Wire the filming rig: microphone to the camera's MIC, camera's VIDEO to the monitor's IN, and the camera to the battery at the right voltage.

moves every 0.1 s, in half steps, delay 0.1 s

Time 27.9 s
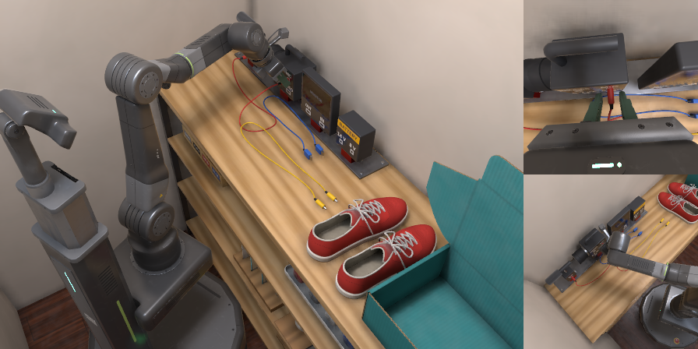C547 R506755580544586527552500415030e417689500

R493480495500502500500
R488464490500504500500
R491466484498508498500
R500482478499514496500
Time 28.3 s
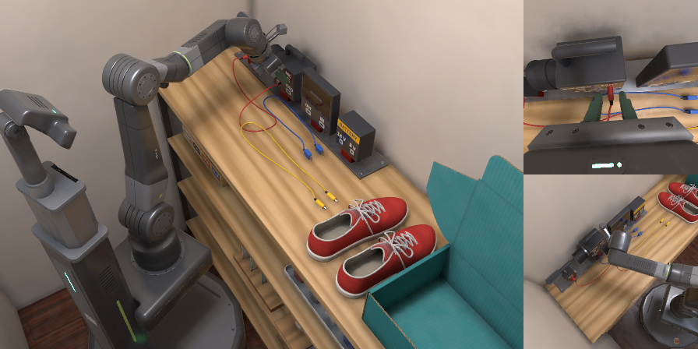C547 R504750579544586526550500414030e416688498

R508494463497524493500
R513500449495530491480
R516506444495534491500
R518512444495534491500
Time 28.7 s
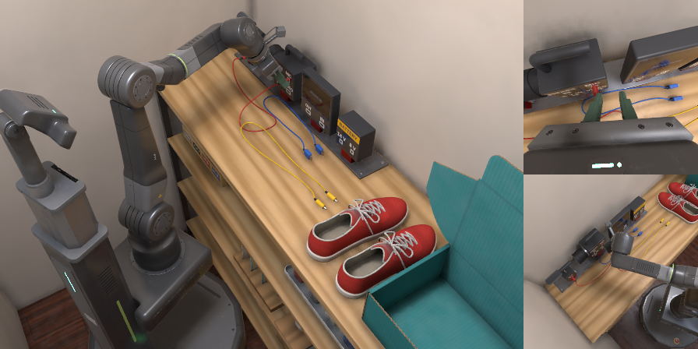C547 R506749570552584515534495406028e414688496

R518516444493534491500
R518518444493534491500
R518518444493534493500
R520518445493534493500
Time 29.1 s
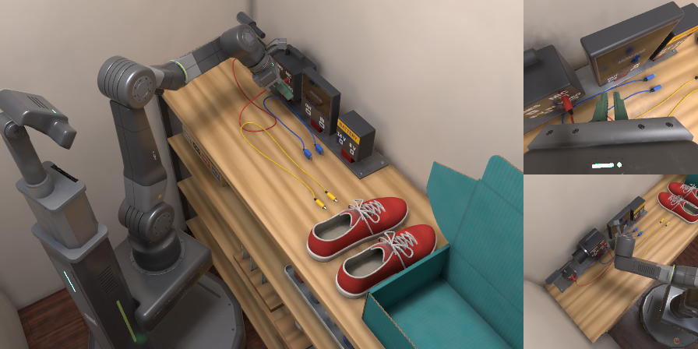C547 R511753559559581497508490401010e414688495

R519520447491534492500
R519520447491534494500
R519522447491534494500
R519522447491534494500
